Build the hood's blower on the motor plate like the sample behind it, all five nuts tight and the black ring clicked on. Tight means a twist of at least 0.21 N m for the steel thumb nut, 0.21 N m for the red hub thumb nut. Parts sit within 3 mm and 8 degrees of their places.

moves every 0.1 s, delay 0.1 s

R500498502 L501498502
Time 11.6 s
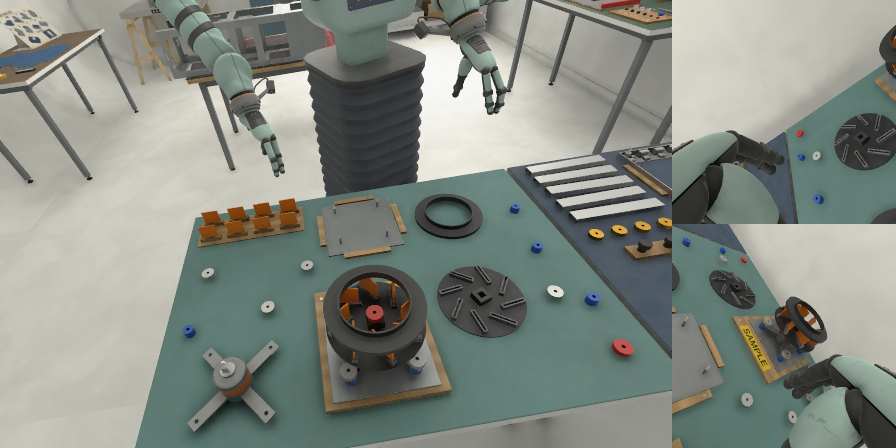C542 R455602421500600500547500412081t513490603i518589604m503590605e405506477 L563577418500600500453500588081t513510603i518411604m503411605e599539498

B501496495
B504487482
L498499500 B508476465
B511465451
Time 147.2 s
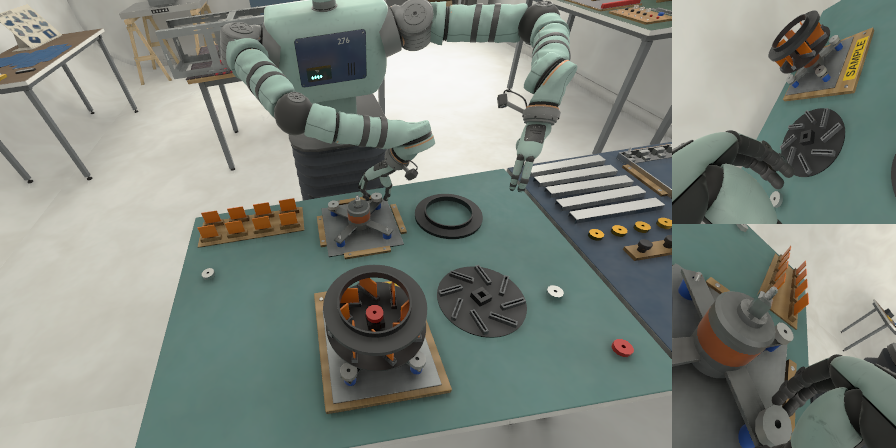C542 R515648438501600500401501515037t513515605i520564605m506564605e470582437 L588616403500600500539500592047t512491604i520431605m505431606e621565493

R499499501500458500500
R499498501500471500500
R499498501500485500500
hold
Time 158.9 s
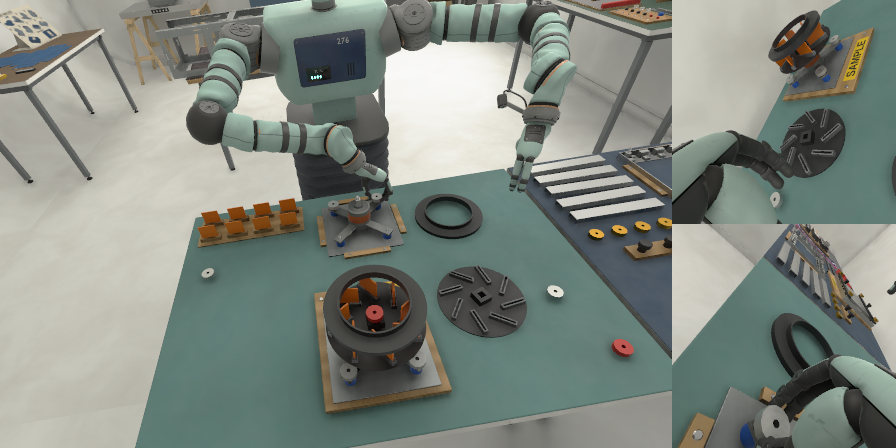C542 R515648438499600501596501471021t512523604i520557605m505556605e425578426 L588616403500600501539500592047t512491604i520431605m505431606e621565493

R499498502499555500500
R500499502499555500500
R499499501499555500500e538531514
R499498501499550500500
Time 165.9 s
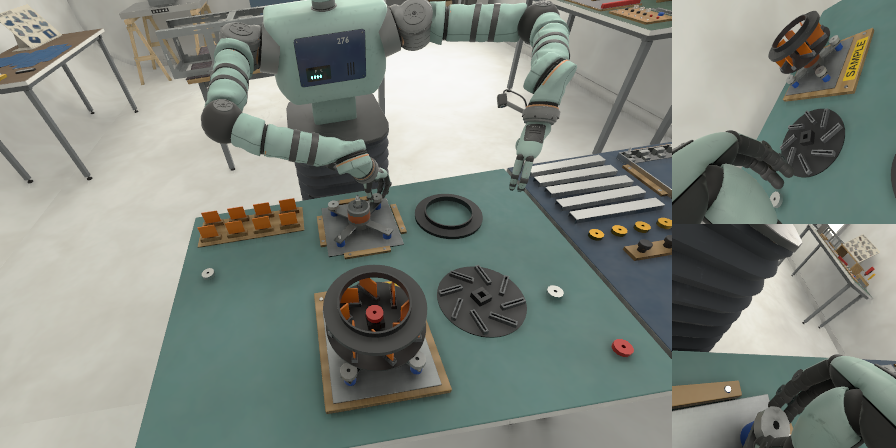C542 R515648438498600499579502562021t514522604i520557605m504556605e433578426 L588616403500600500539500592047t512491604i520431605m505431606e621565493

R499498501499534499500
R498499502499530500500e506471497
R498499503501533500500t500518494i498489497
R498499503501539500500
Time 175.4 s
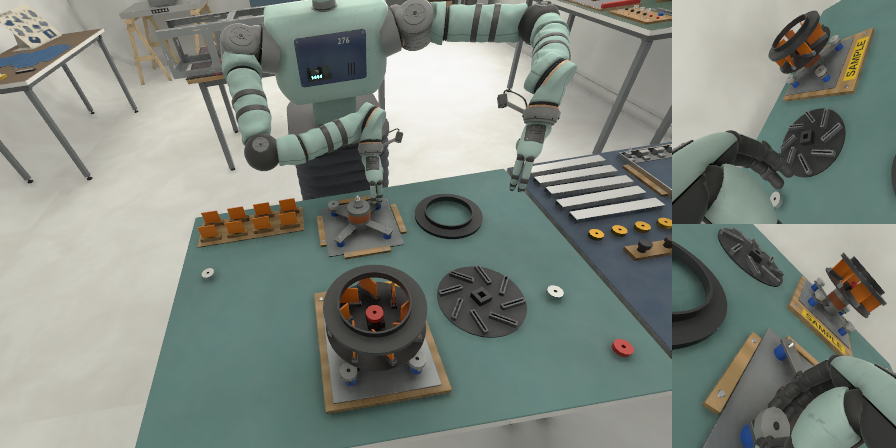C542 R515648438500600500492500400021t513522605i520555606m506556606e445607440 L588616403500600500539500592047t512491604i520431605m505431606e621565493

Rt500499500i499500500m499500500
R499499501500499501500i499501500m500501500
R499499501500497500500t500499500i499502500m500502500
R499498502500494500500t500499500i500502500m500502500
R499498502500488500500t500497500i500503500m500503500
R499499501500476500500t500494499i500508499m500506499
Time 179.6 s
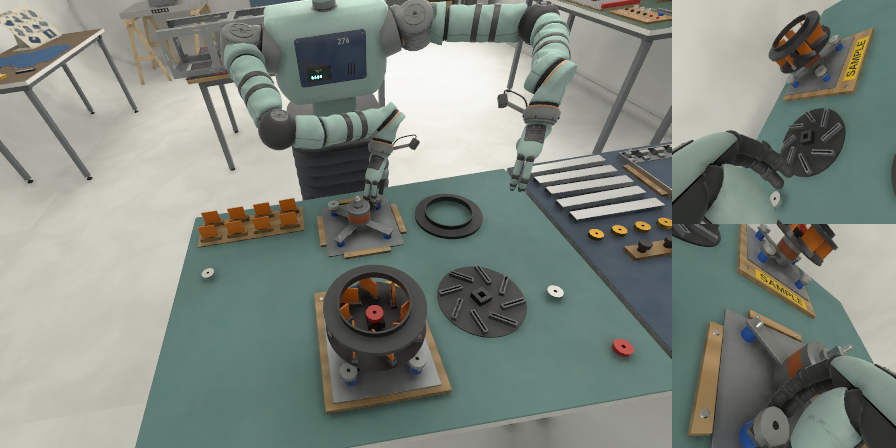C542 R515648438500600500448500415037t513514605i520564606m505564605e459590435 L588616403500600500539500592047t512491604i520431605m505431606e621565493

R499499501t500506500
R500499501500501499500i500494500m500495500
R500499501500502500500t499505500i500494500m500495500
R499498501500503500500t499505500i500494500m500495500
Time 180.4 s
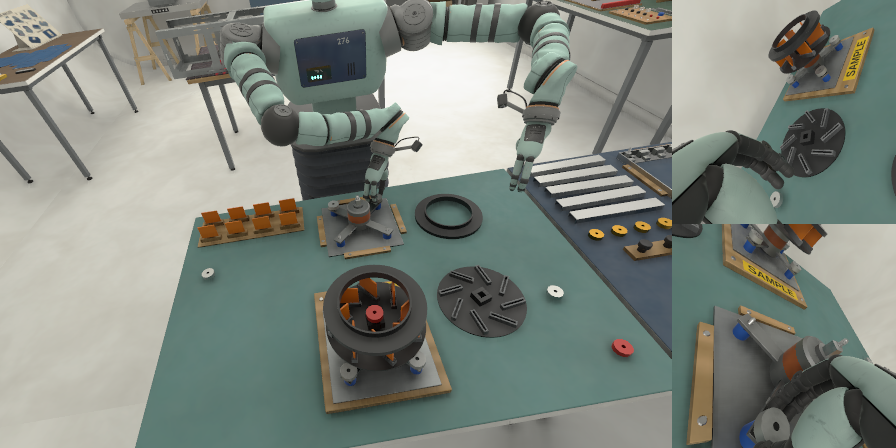C542 R515648438500600500437500422024t512519605i520556606m505557606e461588435 L588616403500600500539500592047t512491604i520431605m505431606e621565493

R499499501500535500500i498489497m500492497
R499498501500544500500t503521494i498488497m500491497
R499498501500549500500t503520494i498488497
R499498501500552499500
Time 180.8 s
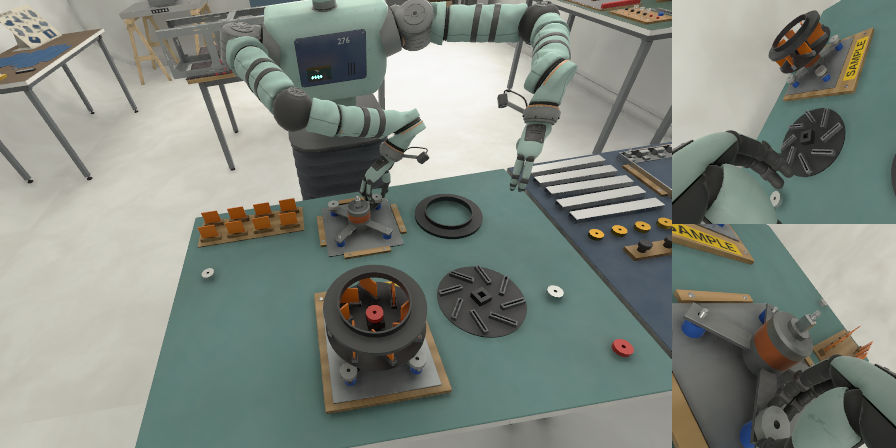C542 R515648438500600500405500468022t512522604i521556606m506556605e469580436 L588616403500600500539500592047t512491604i520431605m505431606e621565493

R499498501500553499500
R499498500500553500500e496506500
R499498500500552500500
R499499501500552500500
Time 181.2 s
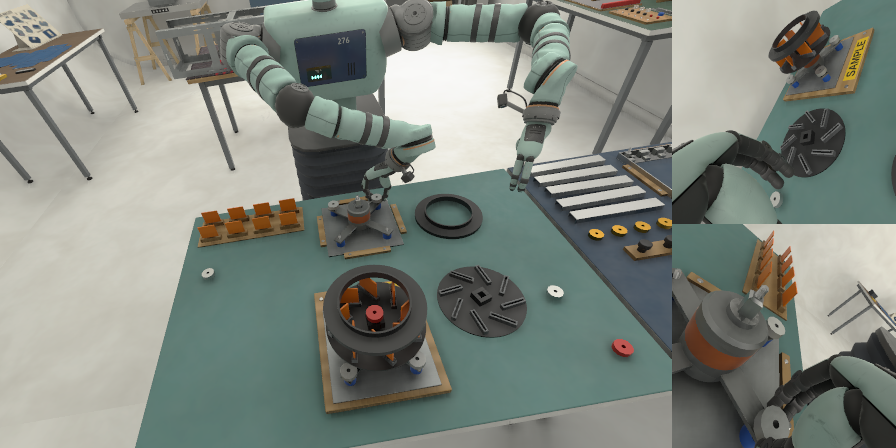C542 R515648438500600500412500547022t512522604i521556606m506556605e471578437 L588615403500600500539500592047t512491604i520431605m505431606e621565493

R499498501500552500500
R499498501500553499500
R498499501500553499500
R498498501500552500500
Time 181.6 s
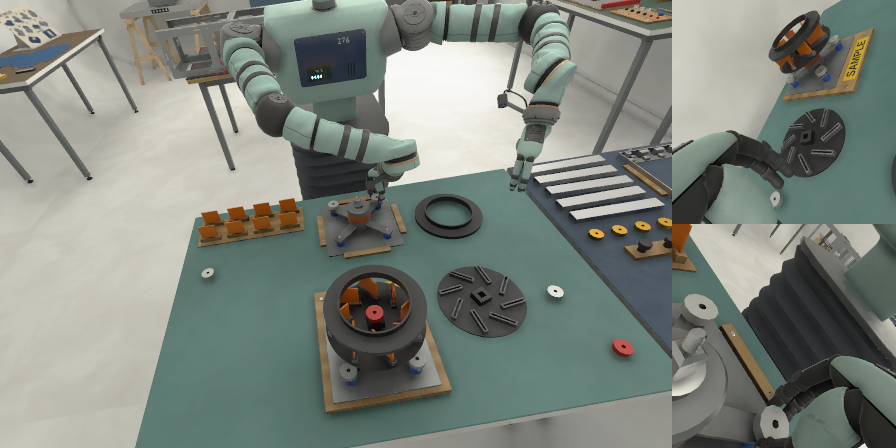C542 R515648438500600499472500596021t512522605i521556606m506556605e460580432 L588616403500600500539500592047t512491604i520431605m505431606e621565493

R499498501500552500500e456501490
R499498501500545499500
R499498501500534499500t504520494m499492497
R499498501500520499500
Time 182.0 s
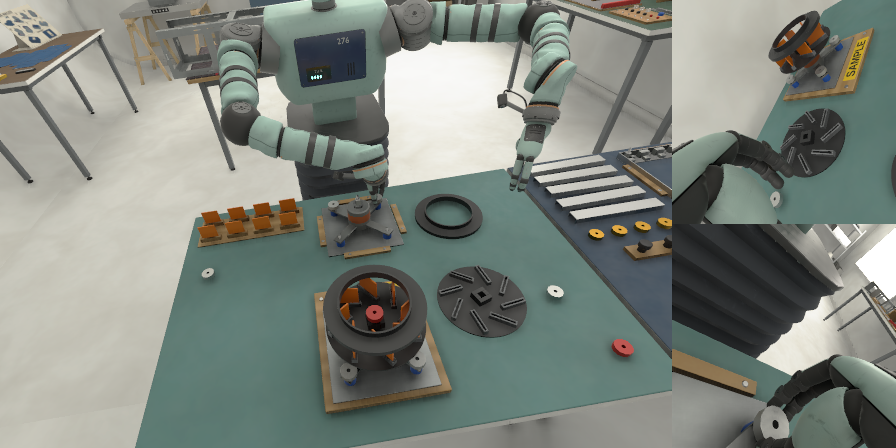C542 R515648438499600500542500591021t512522605i521555606m506556605e442581427 L588616403500600500539500592047t512491604i520431605m505431606e621565493

R499498501500508499500
hold
hold
R499498502500501500500
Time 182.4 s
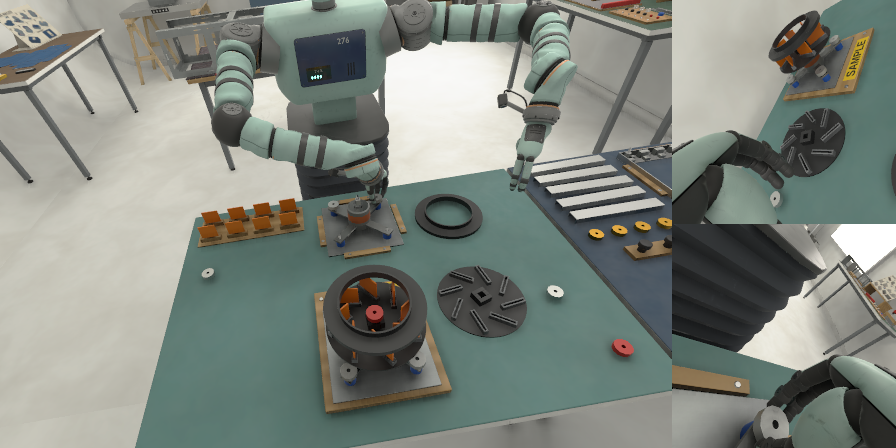C542 R515648438500600500553500585021t512522605i521555606m505555605e437581427 L588616403500600500539500592047t512491604i520431605m505431606e621565493

R499498502500507500500t506528489i497483494m500488495
R499498501500515500500t507532487i496482493m499486494
R499499501500527500500t507533486i496480493m499485494e485489497
R499499502499536500500
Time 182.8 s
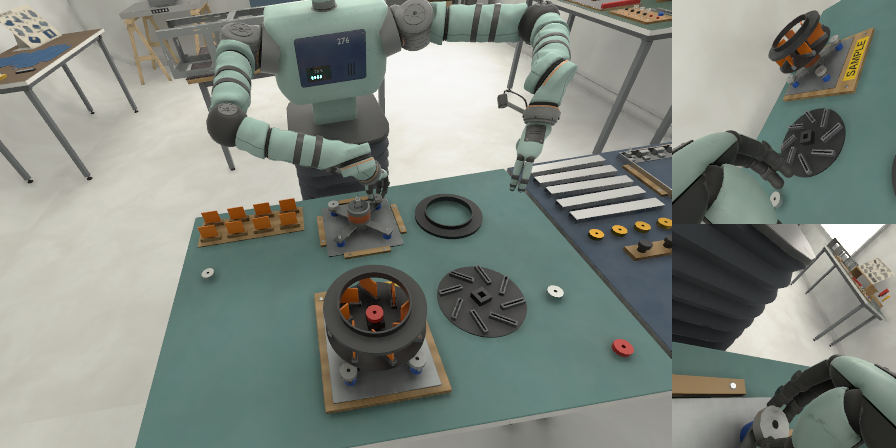C542 R515648438500600500567500574020t513522605i520555606m505554605e435580426 L588616403500600500539500592047t512491604i520431605m505431606e621565493

R498499501499538500500m500487494
R498499501500537500500
R498499501500533500500e503474498
R497499502500528500500
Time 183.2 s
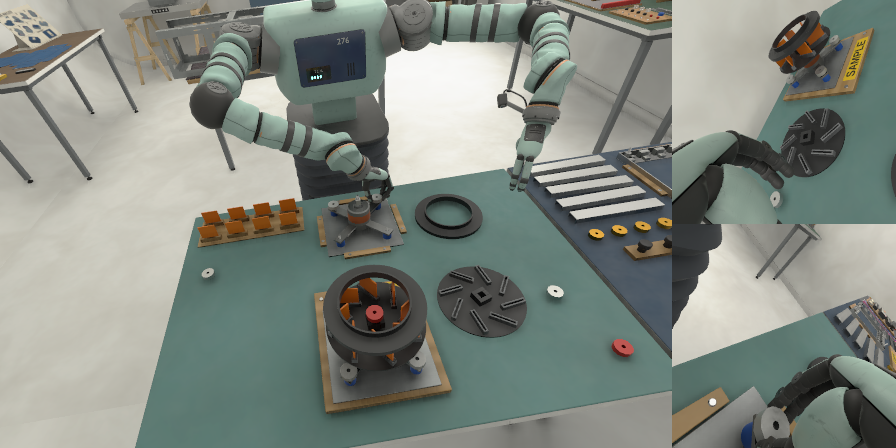C542 R515648438499600500596501528020t511522605i520555606m504555605e431568424 L588616403500600500539500592047t512491604i520431605m505431606e621565493

R498498502500520499500
R498498501500510499500t511533485m500485493
hold
hold
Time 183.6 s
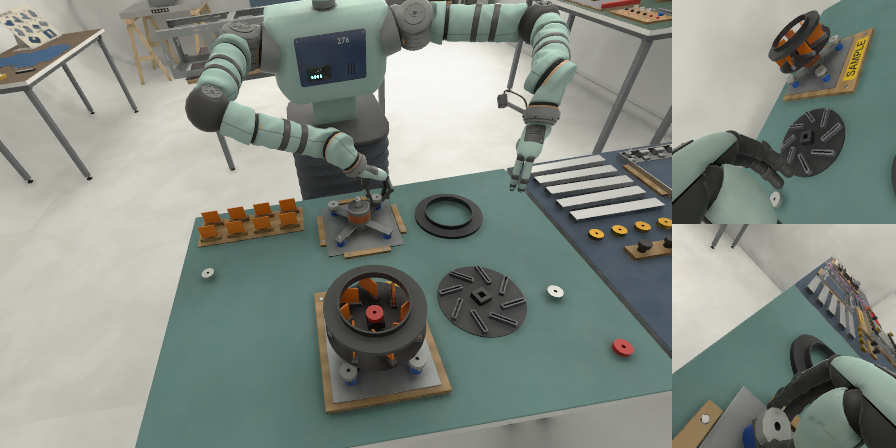C542 R515648438500600500600500505020t508522604i520554606m505556605e428570425 L588616403500600501539500592047t512491604i520431605m505431606e621565493

Rt514533486i497481492m499484493
R499499501500507501500
R498499501500514501500
R498499501499520500500
R498499499499524500500
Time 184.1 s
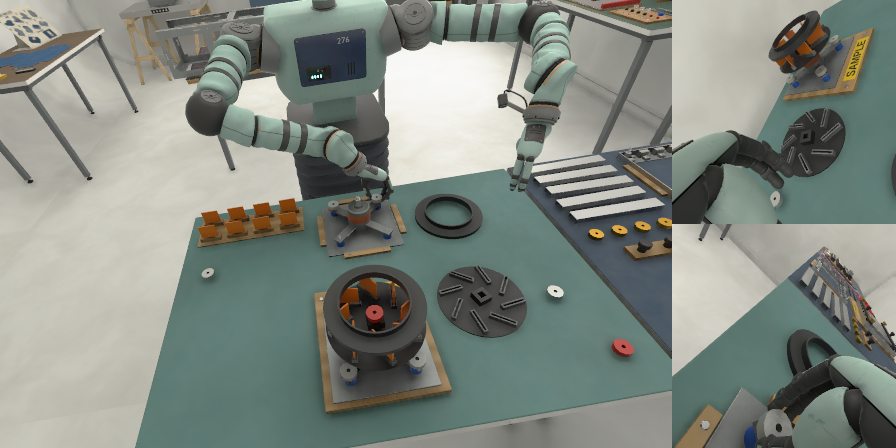C542 R515648439500600501600500496019t515524605i519554606m504556605e426573425 L588616403500600500539500592047t512491604i520431605m505431606e621565493

R498499498500525500500t504530486m501482492
R498498497499524500500
R498498497499516500500
Rt496521490m499481491e501500499
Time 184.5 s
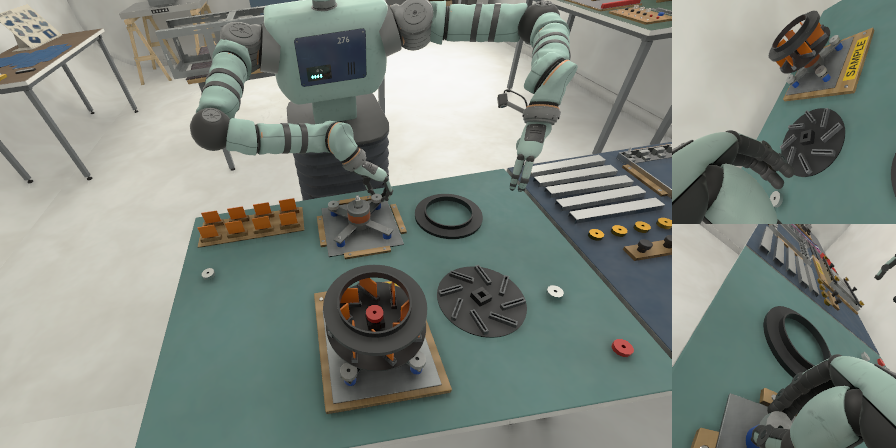C542 R515648439500600501593500462011t522530603i519552605m505557605e424584428 L588616403500600500539500592047t512491604i520431605m505431606e621565493

Rt493515492i499487494m499485493
R493498497t493508496i499488495
Rt495507497i499489495m499487494
R493498497499500501500t494498501i500496498m499493496
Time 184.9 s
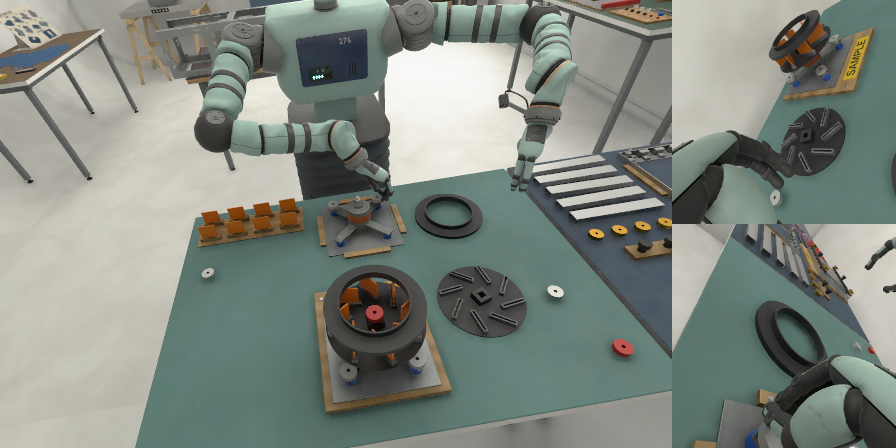C542 R516648439501600501591500458000t524544597i519548604m506554605e425584428 L588616403500600500539500592047t512491604i520431605m505431606e621565493

Rt491480507i501510501m500506500
Rt489467507i501519501m500514500
Rt488463507i501520501m500515500
R494500497t486460505
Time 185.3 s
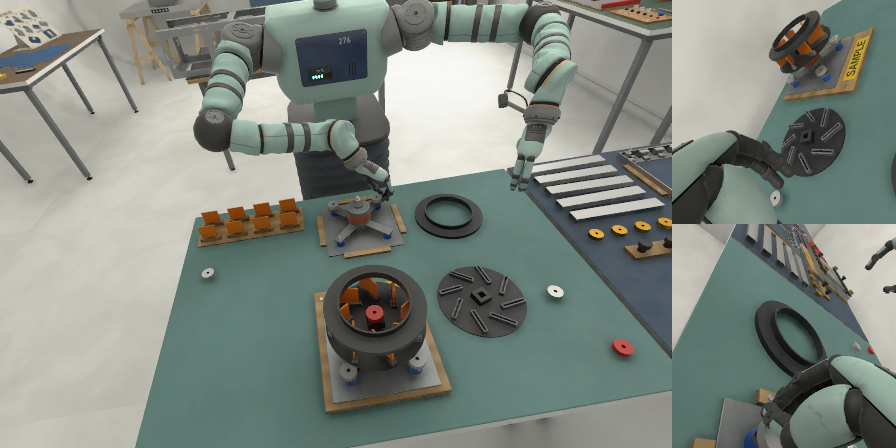C542 R516648439501600501591500458005t525540598i520556605m506559605e425584428 L588615403500600500539500592047t512491604i520431605m505431606e621565493

R496500497t484462502i500505500m500504500
R499488500t494488500
R499474501t500503500
R495459499500501500500t503510501
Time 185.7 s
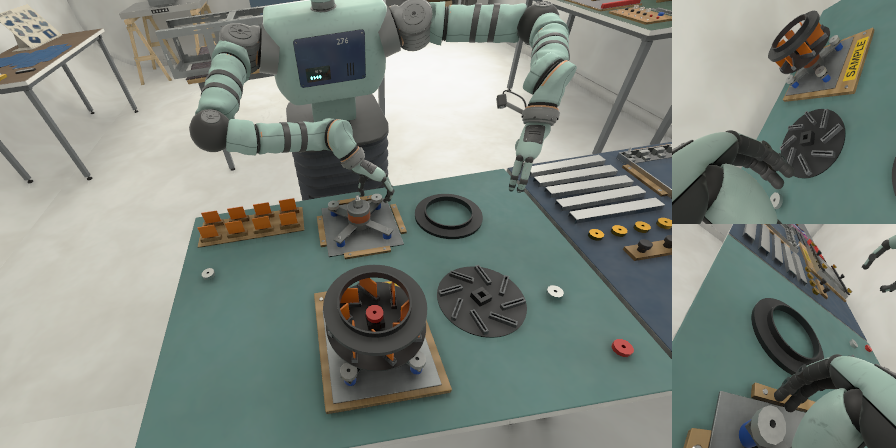C542 R514646438500600500591500458057t510499604i520569605m505569605e424582427 L587616403500600501539499592047t512491604i520431605m505431606e621565493

R487449496
R473453490500502500500
R460464483500503501500
R451480478500504501500
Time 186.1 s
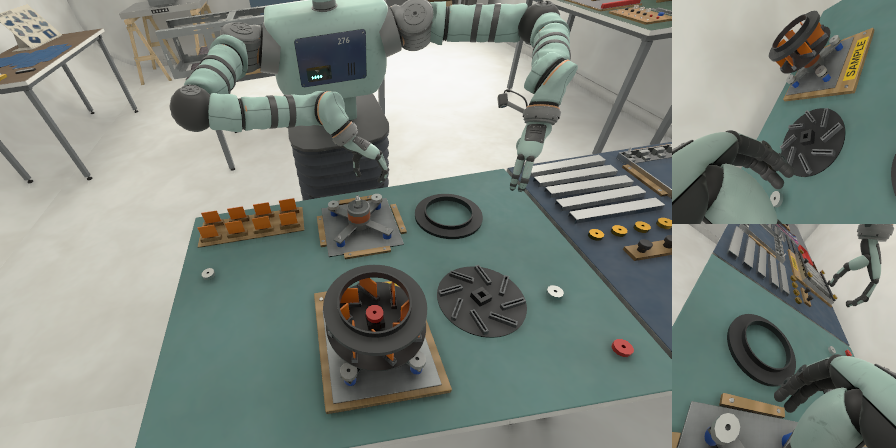C542 R509627435500600500590500456048t513509604i520569605m505569605e417567426 L588616403500600500539500592047t512491604i520431605m505431606e621565493

R446495476500505500500
R444505476500505500500
R445509477500505500500
R445511476500505501500e462492528
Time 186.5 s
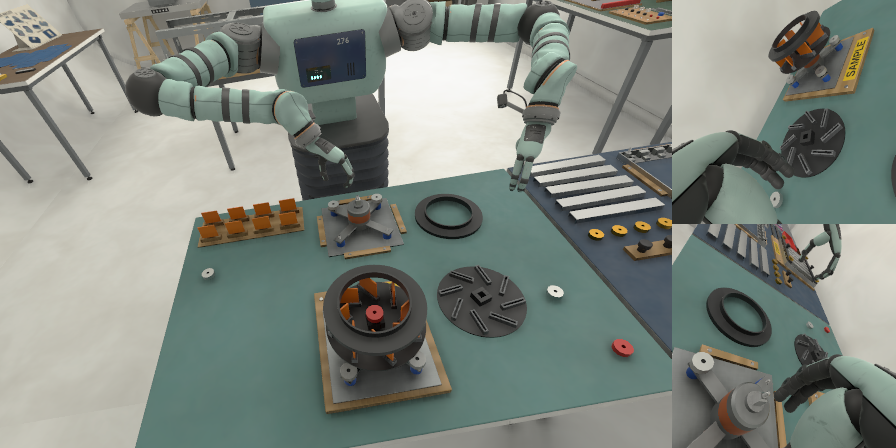C542 R487623425500600500587500450047t513509605i520569605m505569605e394561434 L588616403500600500539500592047t512491604i520431605m505431606e621565493

R445512476500505501500
R446512477500505500500
R446511477500505500500
R446511476500505501500
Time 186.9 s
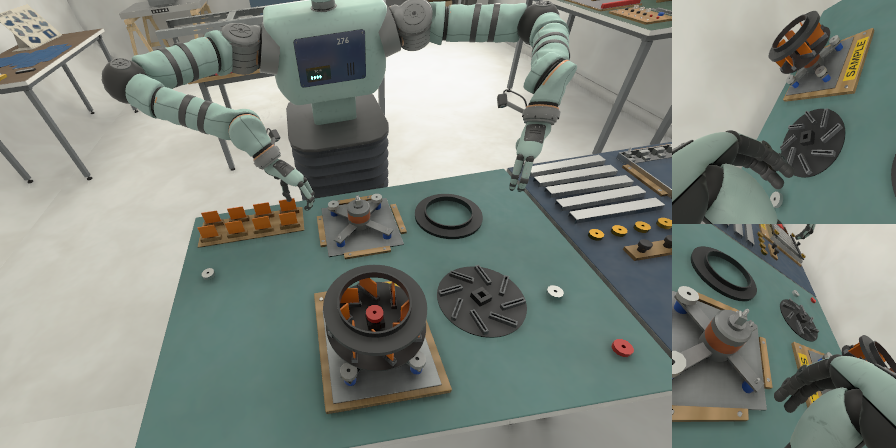C542 R463629413500600500583500444047t513509605i520569605m505569605e378558447 L588616403500600500539500592047t512491604i520431605m505431606e621565493

R447511476500504501500
R446512477500504501500
R446511477499505501500
R446511476499505500500
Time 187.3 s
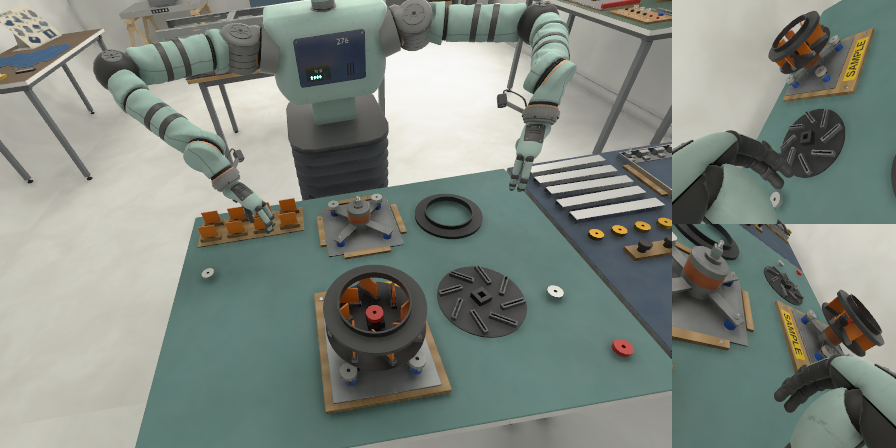C542 R440635402500600501579501438047t513509605i520569605m505569605e371555455 L588615403500600500539500592047t512491604i520431605m505431606e621565493

R447513476500504500500
R449516478500504501500
R454519480499504501500
R468519487
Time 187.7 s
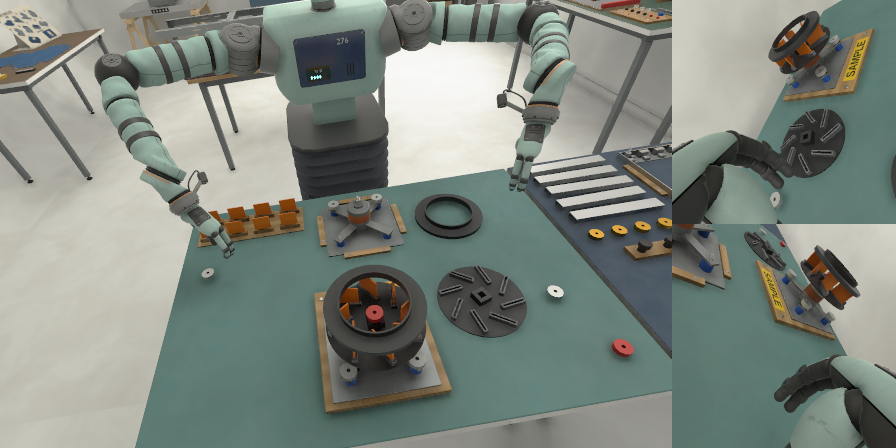C542 R417641391500600501574501433047t513509605i520569605m505569605e368559459 L588615403500600500539500592047t512491604i520431605m505431606e621565493

R483517494500501500500
R494510498500501500500
hold
R501499501
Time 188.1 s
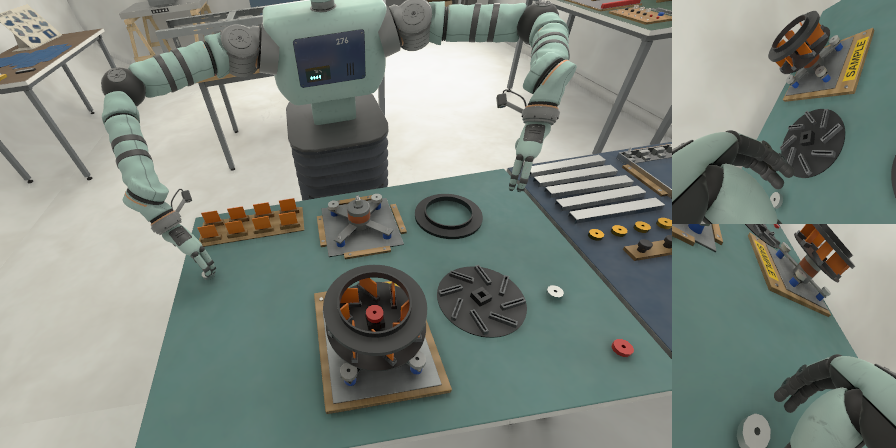C542 R407648386501600501572500430047t513509605i520569605m505569605e368566459 L587615403500600500539500592047t512491604i520431605m505431606e621565493

hold
hold
hold
R502498501
hold
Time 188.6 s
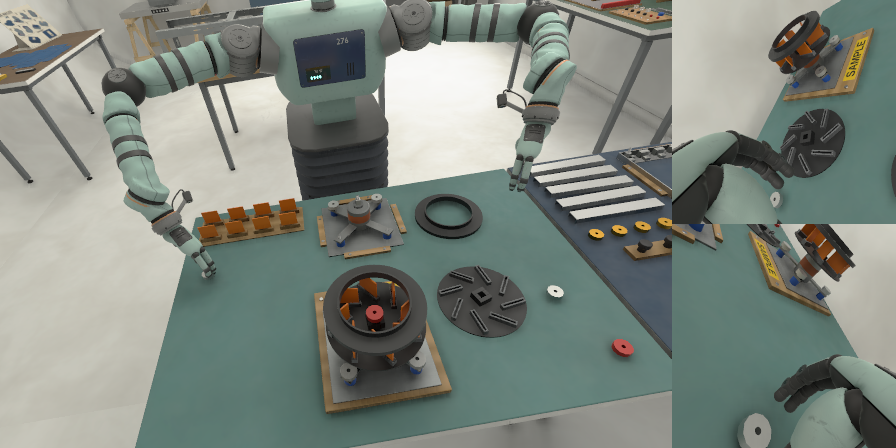C542 R407649386500600501572500430047t513509605i520569605m505569605e368566459 L588615403500600500539500592047t512491604i520431605m505431606e621565493

hold
R501499501
hold
hold
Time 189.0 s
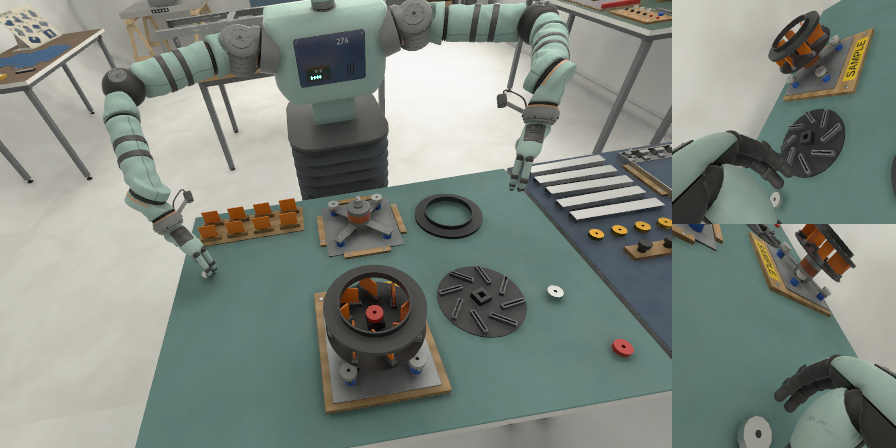C542 R408649386500600501572500430047t513509605i520569605m505569605e368566459 L588615403500600500539500592047t512491604i520431605m505431606e621565493

R500503501t500504500i500495500m500496500
R500507501
R500510501t500504500i500495500m500496500
R500510501t500504500i500495500m500496500
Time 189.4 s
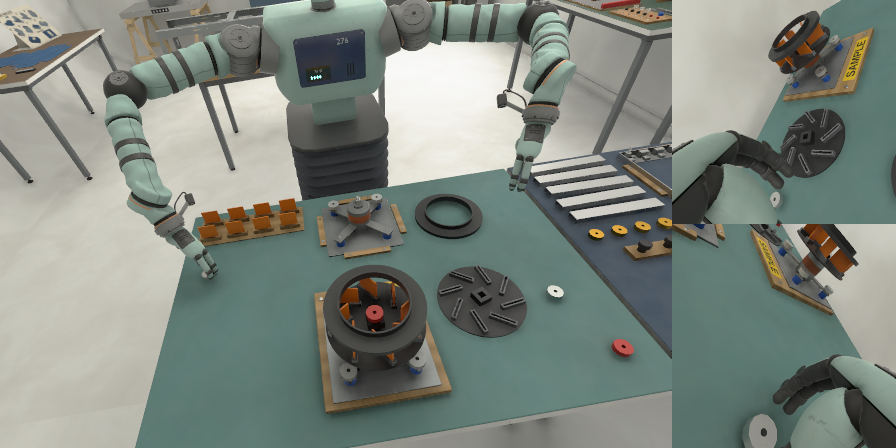C542 R408651386500600500572500431041t513512605i520565605m505566605e368567458 L588615403500600500539500592047t512491604i520431605m505431606e621565493

R501508502t500504500i500495500m500496500
R500505501499499501500t500504500i500495500m500496500
Rt500504500i500495500m500496500
R500499501500500500500t500504500i500495500m500496500
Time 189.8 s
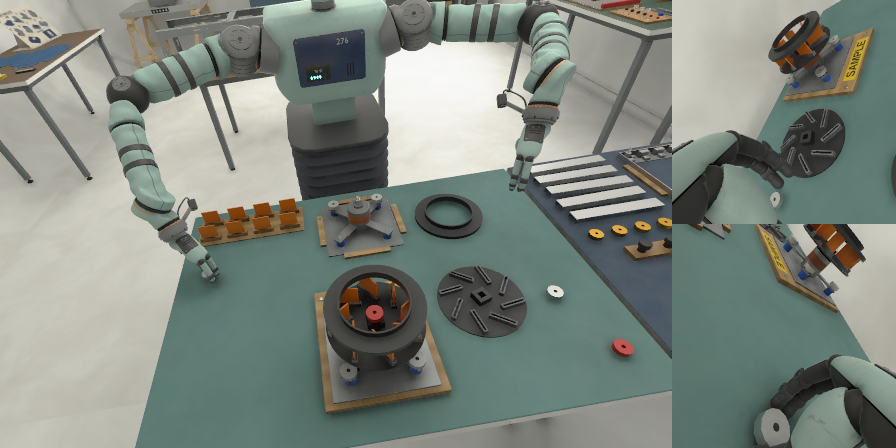C542 R408655386499600500572500431032t513516605i520560605m505562605e369570458 L588615403500600500539500592047t512491604i520431605m505431606e621565493

Rt500504500i500495500m500496500
Rt500505500i500495500m500496500
R501497501t499500500i500499500m500496501
R503490502500496500500m500496501e501494498
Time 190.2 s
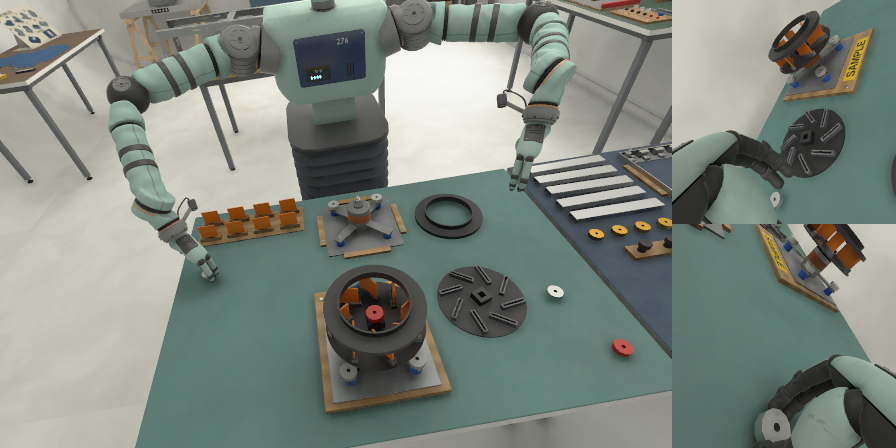C542 R408655386500600500572500431024t513519605i520555606m505557605e369570458 L588615403500600500539500592047t512491604i520431605m505431606e621565493

R508482503500490500500t500504499i500498499m500500499
R521480505500477500500t501510498i499495499m500499498
R533482507500464500500t501511498m500499498
R541485509500455500500t501510498i499495499m500497499
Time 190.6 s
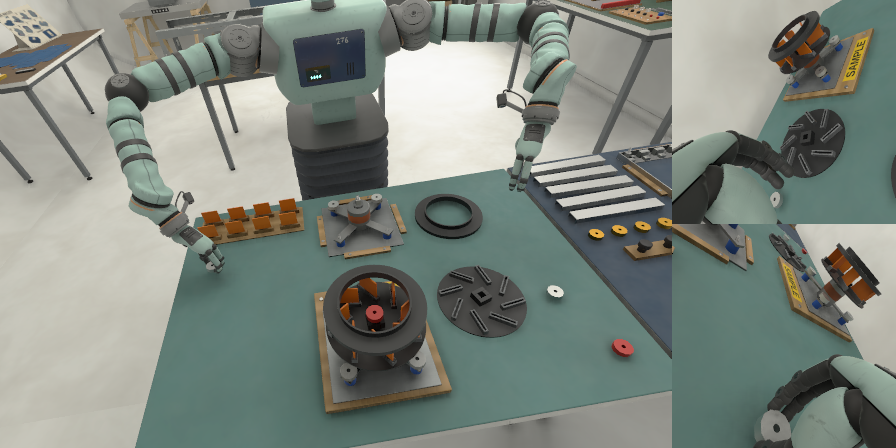C542 R415649388499600500587501451023t513520604i520554605m505557605e370569457 L588615403500600500539500592047t512491604i520431605m505431606e621565493

R545489509500450500500t501510498m500495499e525513471
R546491509500448500500i499493498e533512465
R547491510501448500500e539511465
R547491511501449500500t501510497e546509463
